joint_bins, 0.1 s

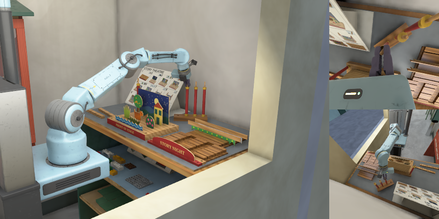R joints -20 65 -48 38 39 70 129, 848 124 218, 50 18 -85, 34 -94 0, 5. Torso joints 587. Camera -467 -1150 603, 64 71 -28, 75 -67 1

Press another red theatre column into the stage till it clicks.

128 128 128 128 128 128 128 0 128
